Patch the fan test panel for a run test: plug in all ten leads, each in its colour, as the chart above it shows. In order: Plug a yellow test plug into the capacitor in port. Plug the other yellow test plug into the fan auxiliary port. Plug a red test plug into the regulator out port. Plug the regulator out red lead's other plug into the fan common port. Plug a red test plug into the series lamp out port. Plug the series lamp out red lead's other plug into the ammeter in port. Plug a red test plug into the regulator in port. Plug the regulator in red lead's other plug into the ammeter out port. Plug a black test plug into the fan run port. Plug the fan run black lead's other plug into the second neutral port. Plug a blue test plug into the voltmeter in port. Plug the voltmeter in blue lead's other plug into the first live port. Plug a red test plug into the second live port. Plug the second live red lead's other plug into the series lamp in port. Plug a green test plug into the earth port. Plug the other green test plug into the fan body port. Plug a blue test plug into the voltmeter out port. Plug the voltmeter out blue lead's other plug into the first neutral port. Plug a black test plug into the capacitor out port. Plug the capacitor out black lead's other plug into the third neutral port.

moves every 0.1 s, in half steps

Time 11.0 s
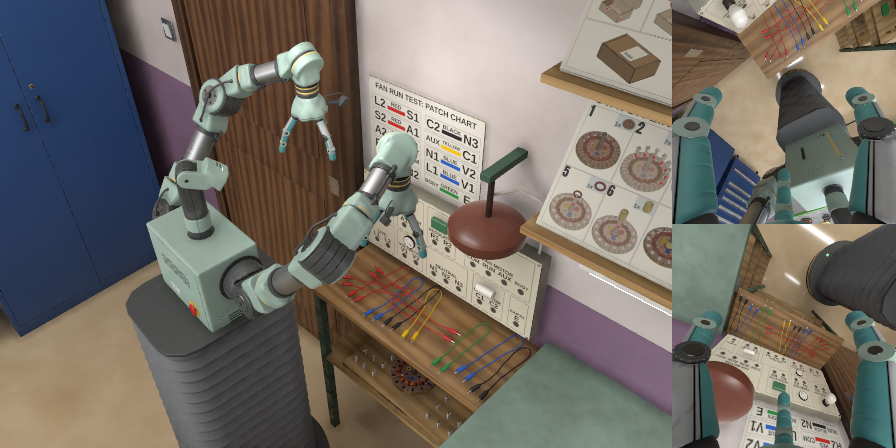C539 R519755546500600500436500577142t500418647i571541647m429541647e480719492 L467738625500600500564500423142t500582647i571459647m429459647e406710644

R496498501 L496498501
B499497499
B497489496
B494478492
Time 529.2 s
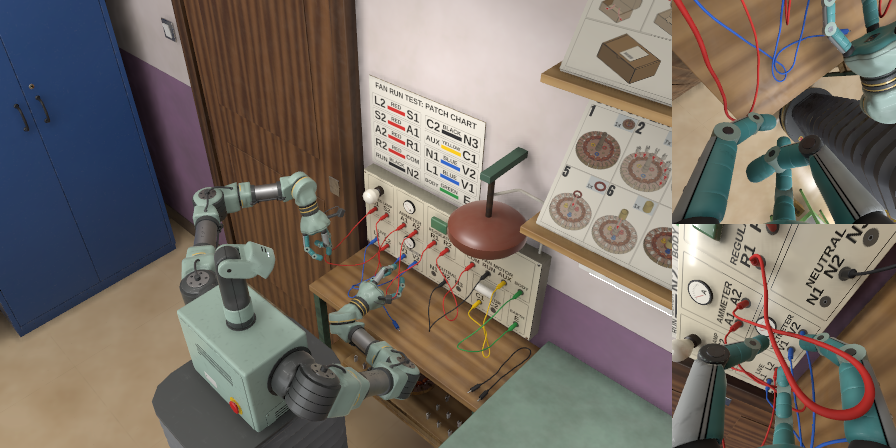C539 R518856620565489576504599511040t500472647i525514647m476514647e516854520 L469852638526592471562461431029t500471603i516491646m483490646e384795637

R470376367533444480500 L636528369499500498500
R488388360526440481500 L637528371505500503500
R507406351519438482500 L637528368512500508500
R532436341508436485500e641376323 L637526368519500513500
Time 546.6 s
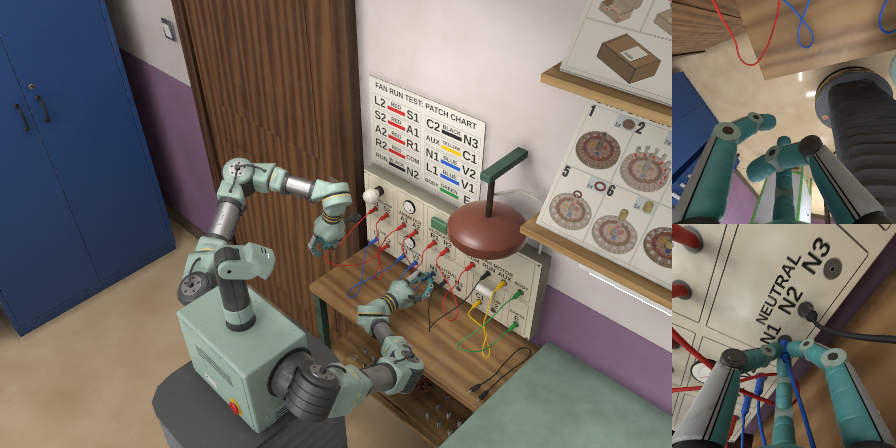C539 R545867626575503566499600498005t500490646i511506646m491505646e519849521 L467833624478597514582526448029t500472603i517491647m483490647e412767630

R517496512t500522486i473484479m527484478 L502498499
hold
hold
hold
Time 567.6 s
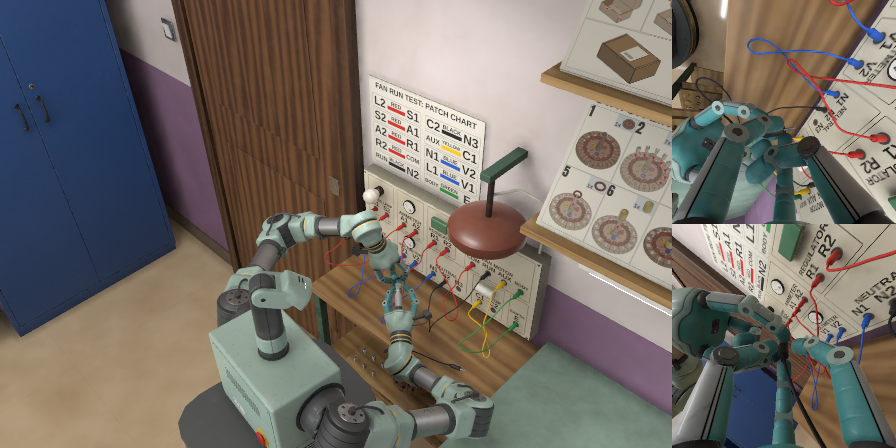C539 R522843592504472596511595528018t500483646i516509647m485509647e556838479 L521839599537592511493491599019t500472601i510497646m487495646e437806617

R499498498t500504500i496498500m504497500
Rt500504501i496498500m505498500
Rt500504501i496498500m505498500
Rt500505500i496497500m505497500
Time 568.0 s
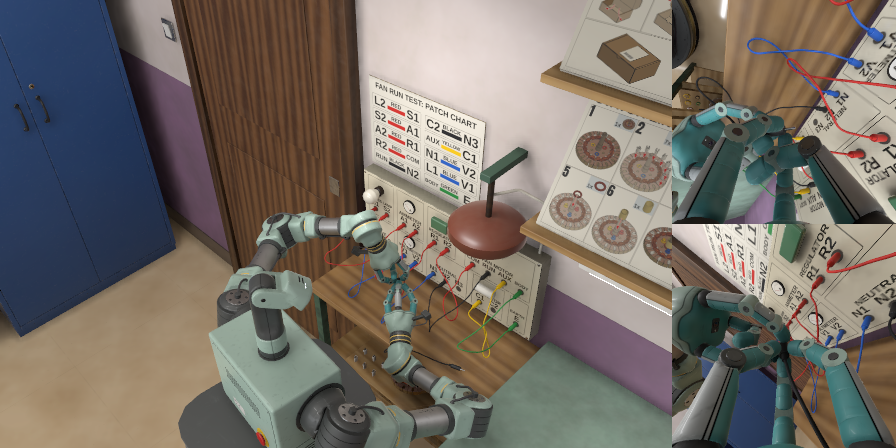C539 R522843592505471595512595529010t500487647i512507647m489507647e556839480 L521839599537592511493491599019t500472601i510497646m487495646e437806617

Rt500499500i495497500m500500499
Rt500509495i489494494m511493493
Rt500518489i480488485m522487484
Rt500519489i480488484m523487484
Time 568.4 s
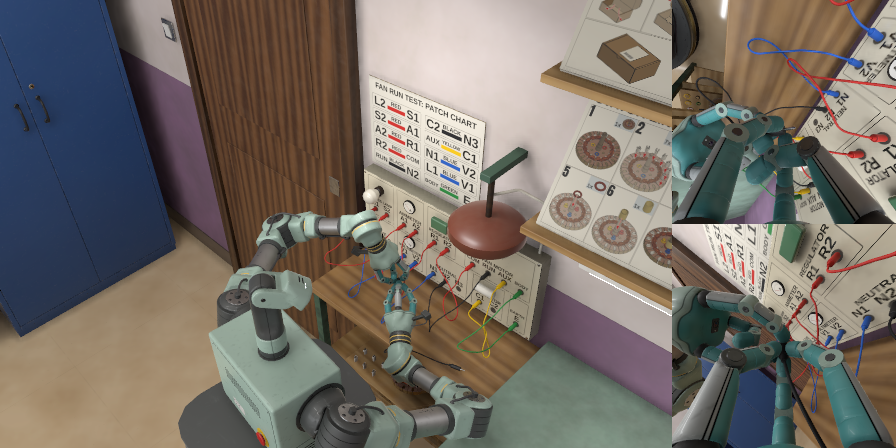C539 R522843592505471595512595529006t500489646i509505646m490506646e556839480 L521839599537592511493491599019t500472601i511497646m488494646e437806617

Rt500517491i481489487m521488486
hold
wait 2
Lt500500501i508495499m492495500
Lm492495499
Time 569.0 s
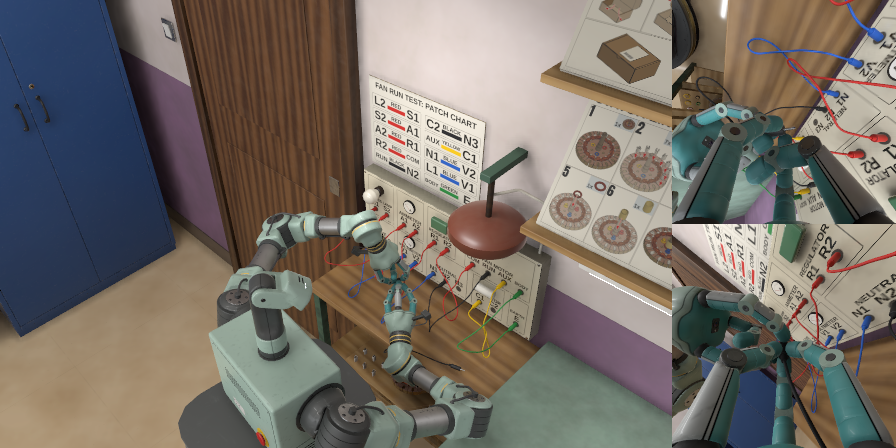C539 R522843592505471596512595529006t500489646i509505646m490506646e556839480 L521839599537592511493491599024t500471601i513495645m485493645e437806617

Lt500500502i508495499m492496499
Lt500500501i506496501m497498500
Li501498502m501500502
Lt500500498i498499502m503501502
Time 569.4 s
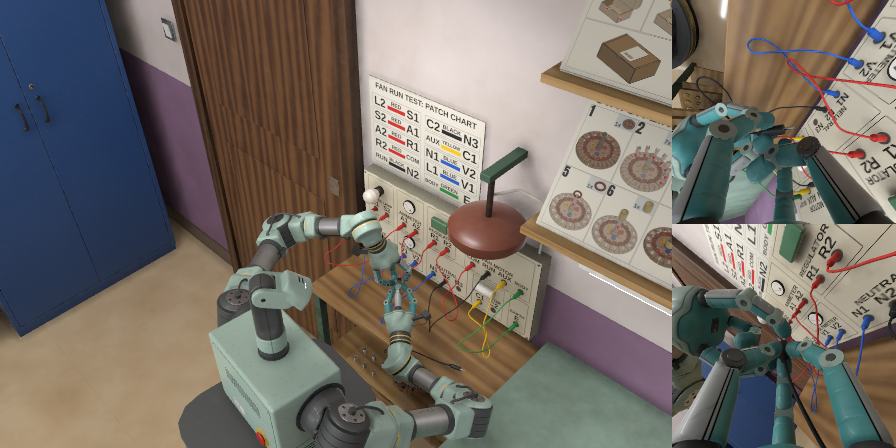C539 R522843592505471596512595528006t500489646i509505646m490506646e556839480 L521839599537592511493491599032t500472602i519491646m480490646e437806617

Lt500501498m503501501
hold
hold
L498486504m501500500
L499474514t500499501i499499500
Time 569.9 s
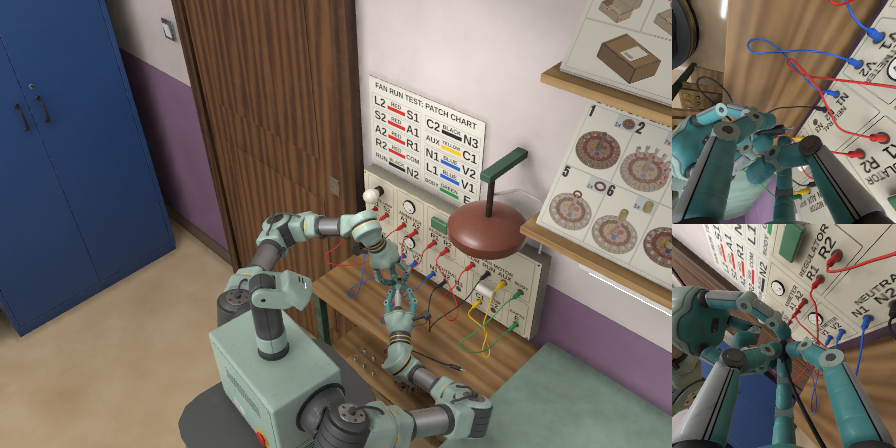C539 R522843592505471596512595528006t500489646i509506646m490506646e556839480 L521839599537592511493491599028t500472600i517491646m483491647e437806617

L493460529497506500500
R499494498 L485454541496514498500t500499502
R494488508501502502500e496494517 L470462548492526496500t500500501
R487476521501504502500 L455476553489536496500
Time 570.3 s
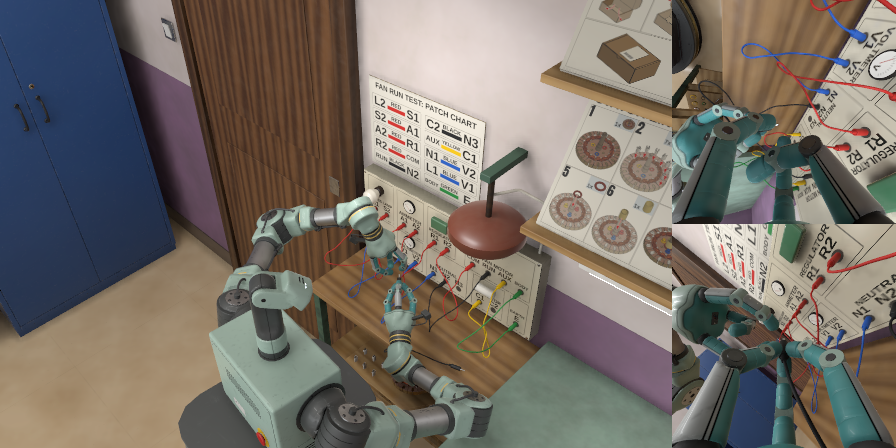C539 R522843593505471595512595529006t500489646i509506646m490506646e555839480 L519833605538592506500494600029t500471602i517490646m483491647e434803618

R473458546503508503500 L444490552488544495500
R461438569503510503500 L438500551486550493500
R450420591504514505500i481489486m520487486 L437504550487552490500
R444410601502516506500e429474611 L437506550485554489500
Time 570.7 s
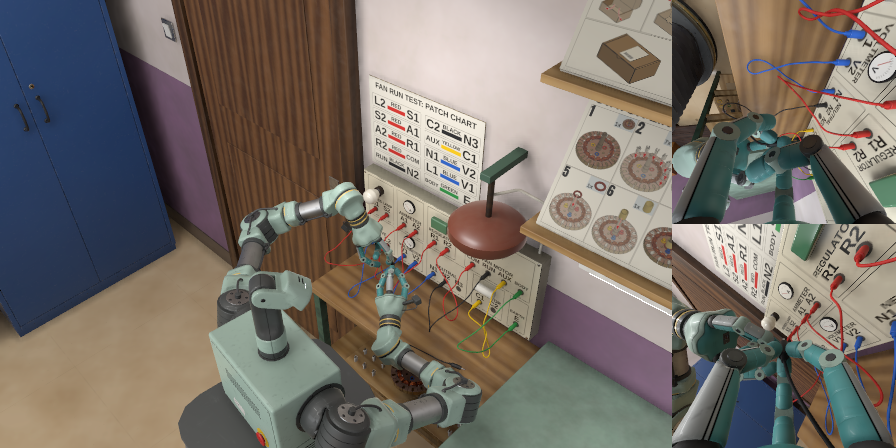C539 R516834603511469595512595529006t500489646i509506646m490506646e551838489 L510833613541591489525500597028t500472602i517490646m484491646e422804619

R440406607504516507500 L437508550487554487500
R437400609504516507500t500517490i478486483m522485483 L436510548489554486500
R434396612505514509500t500519488i474485480m521481482 L438514544490554485500
R433394610506516508500t500521487i468487476m518476482 L439516540492554484500
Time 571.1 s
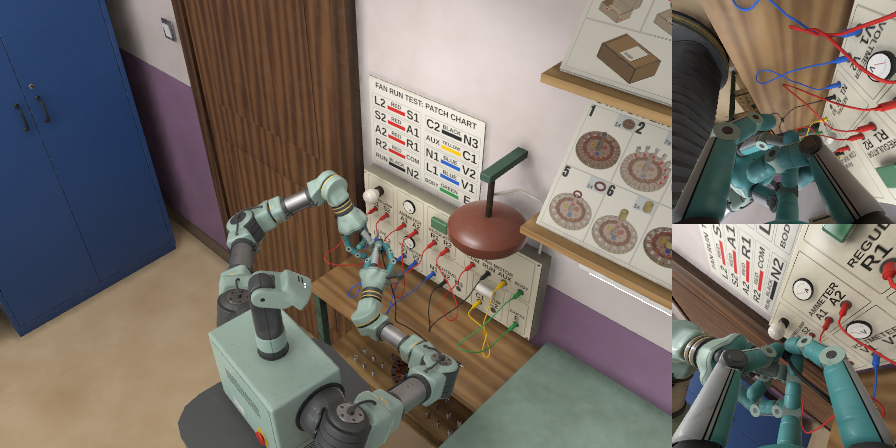C539 R509823619520470593511595529003t500495643i509499644m510511637e539834505 L500833621543586473550503587021t500472602i517490646m493503640e411804618

R449398592502516506500i470488478m513477485 L438524535493552482500
R459412560497514503500i474492482m505480491 L443526534496552483500
R494442505485516497500t500496504i498507503m484493509e488460526 L445524528499552483500t500500498m485487509
R529478450475518492500t500493507i496511505m484495511e537480482 L446516535505550481500m486492506
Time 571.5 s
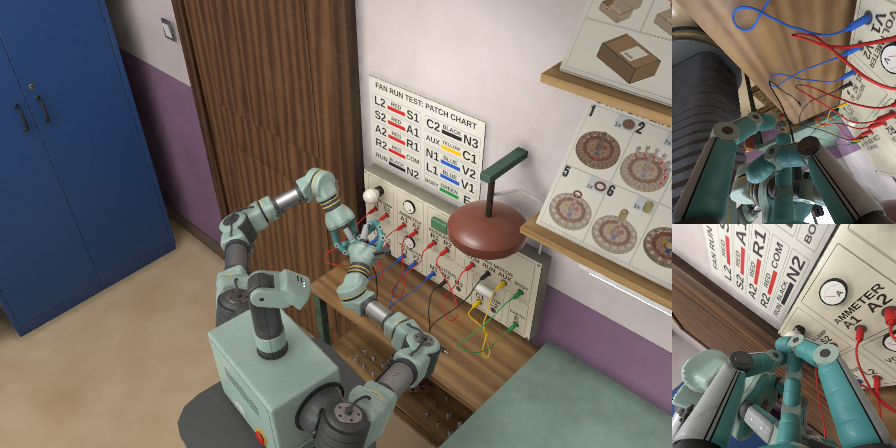C539 R504811628526472593513596525001t500500642i512493644m510507639e529827515 L491836627543580459571499571026t500472601i517490646m487492645e406805618

R568506397466520484500t500495506i495511504e586490441 L439510543506548479500m494497502
R581520375463518481500i491507501m489495506e601496421 L442506540507544481500
R563518401473512483500t500507497i484500494m501491498 L459504529
Rt500503499i491502498m497495500 L474500516504518492500t500500501
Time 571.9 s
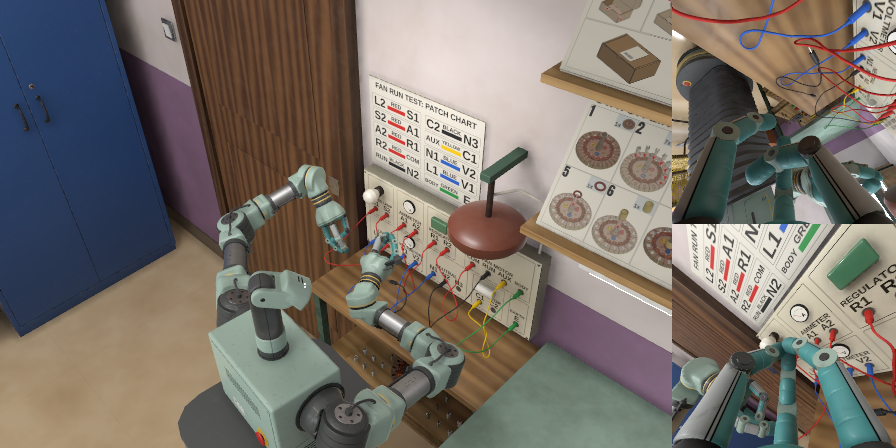C539 R515814612532485594523597508000t500494648i511500648m501506646e542826506 L483837633541578452583490554028t500472600i517490646m484490646e404804618

Lt500500502
Rt500503498i492502497
Rt500503498
R501496494
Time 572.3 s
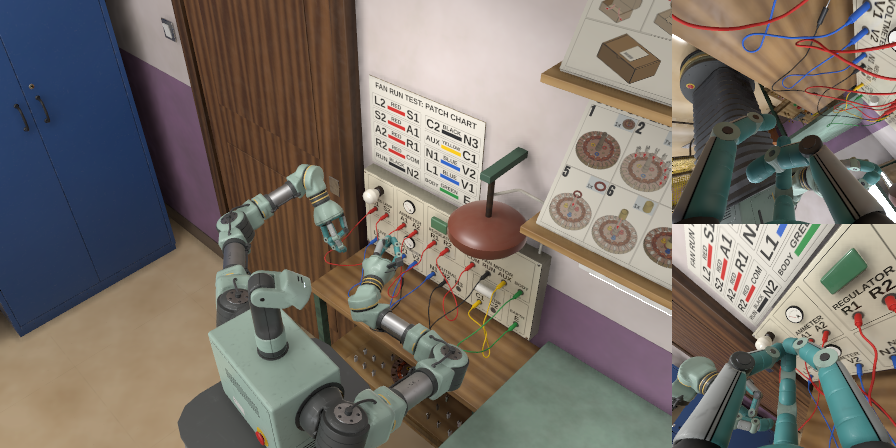C539 R516815611532486594525597506000t500494647i511500648m500507646e545825504 L482838634540578451584489552029t500472602i517490646m484490646e404804618

Rt500504498i491501497m500494499
Ri490500496m500494498
hold
hold
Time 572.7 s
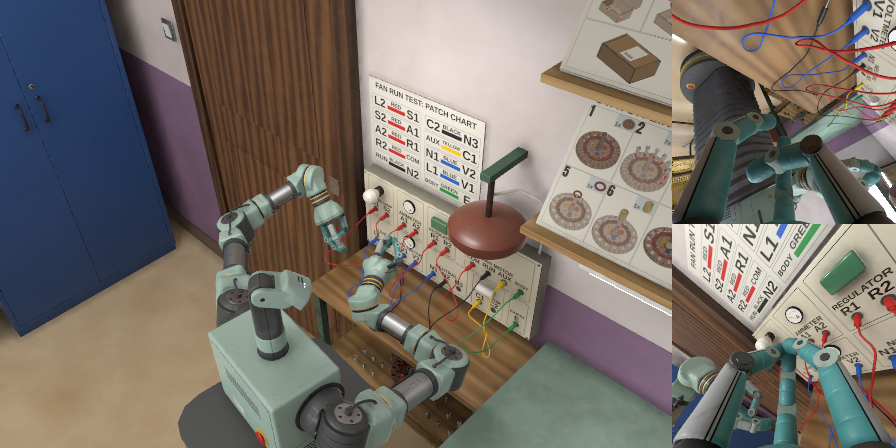C539 R516815610532486594524597506000t500494647i511500648m500507646e545825504 L482838634540578452584489552028t500472602i517490646m484490646e404803618

hold
hold
hold
hold
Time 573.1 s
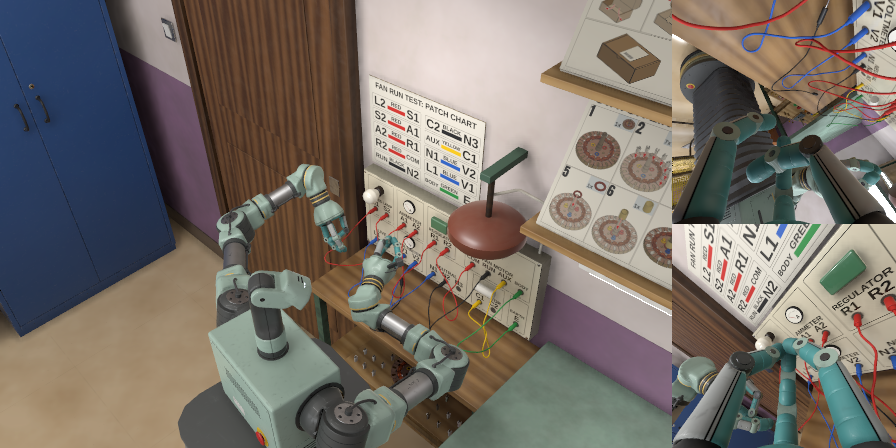C539 R516815611532486594524597506000t500494647i511500648m500507646e545825504 L482838634540578452584489552029t500472602i517490646m484490646e404803618

Ri491501496
hold
Rt500503497
Rm501495498
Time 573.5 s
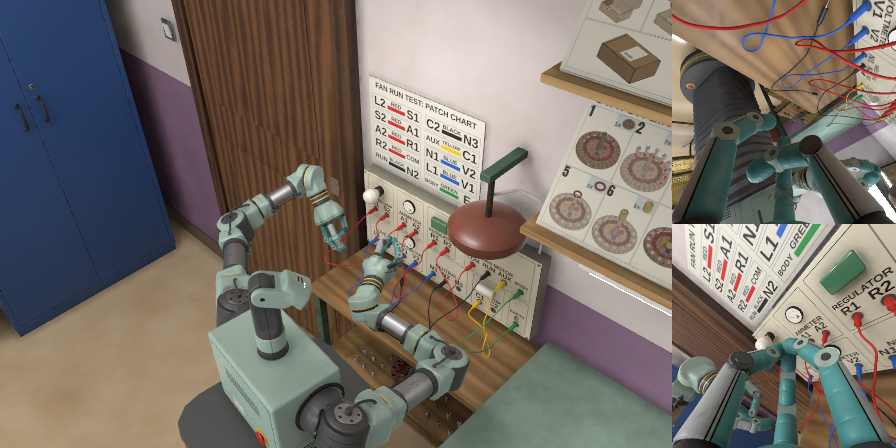C539 R516815611532486594524597506000t500494647i511500648m500507646e545825504 L482838634540578452584489552028t500472602i517490646m484490646e404804618

Ri491500497m502497499
R506498482506498501500t500499499i496502498m497499500 L508502485504504499500
R513498463511494501500t500487500i506508499m487505501 L521508472509508498500
R529500429520486502500t500480500i514513499m477508501 L546520443516516497500
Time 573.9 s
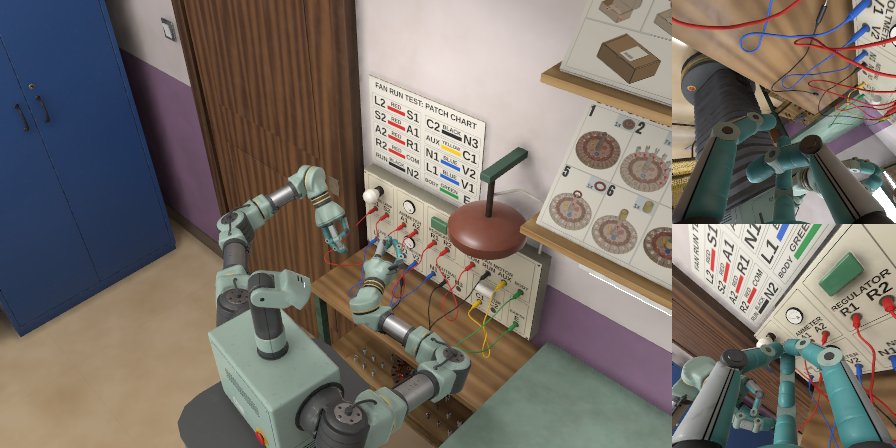C539 R517815608531484594524597509009t500486646i512505647m493509646e546826502 L483838632540578452585487550029t500472602i517490646m484490646e404804618

R544502393525480502500t500480501i515513500m479508501 L570534416523526499500
R561508364529474504500i510508500 L592544392531534500500
R570516346529472504500t500496500m494502500e591522334 L607552375537540503500
R577524340527470504500i501501500e585514315 L612554368541542505500
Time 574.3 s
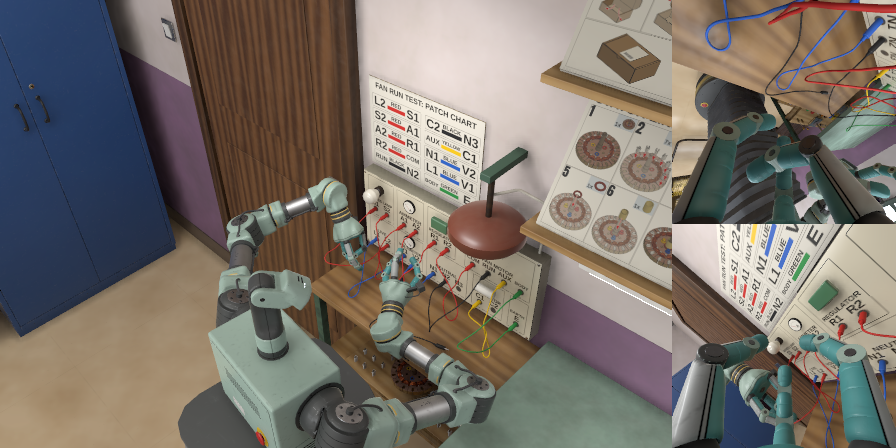C539 R526816590520471594520595525041t500471647i525515647m476515647e558830484 L497846618531586459593482533028t500472602i517490646m484490646e411807618

R581534337519468505500e575500305 L613556364542544507500
R581540337511468504500e563488297 L613556364542546507500
R582542339502468506500i499499500m500499500 L613556364545546507500
R583544337491470508500 L613562370545548507500
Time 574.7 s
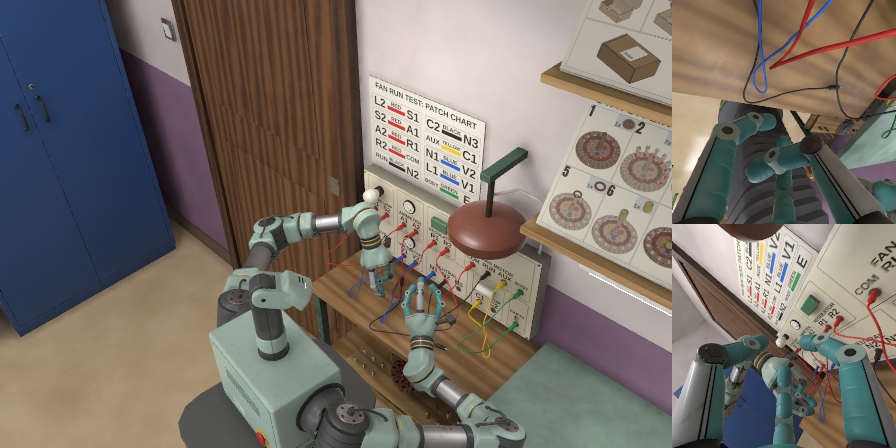C539 R538822566506466594513593533041t500472646i524514647m476515647e568830455 L513855599520594473598482507029t500472602i517490646m484490646e429810618

R585544339485472510500e521446293 L608568379545550507500
R582544341476474512500e506434303 L594582404543550508500
R578540350473476512500e494424320 L576598435540550511500
R566532373472480510500e485430351 L552596465535542510500
